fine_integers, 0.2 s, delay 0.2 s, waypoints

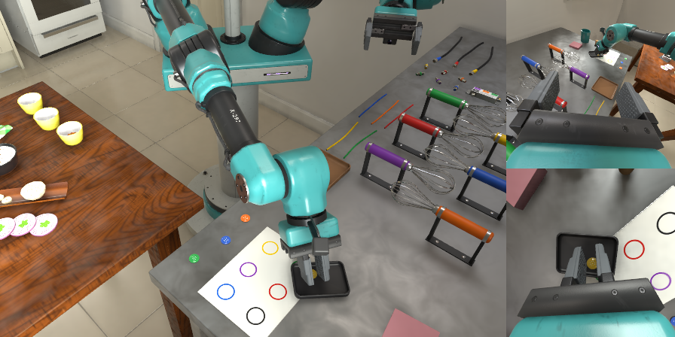R 919 53 827, 52 9 -85, 16 -99 0, 19. L 489 315 1042, 91 -38 -18, -39 -92 -2, 94. Camera 1317 -111 1476, -72 10 -68, 13 99 0
91897,5270,82711,-29670,-2355,-8430,1890,48882,31528,104209,21947,-4688,18335,9400

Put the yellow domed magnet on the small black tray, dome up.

91893,5297,82778,-29756,-2393,-8424,3006,48881,31525,104212,21947,-4689,18335,9400
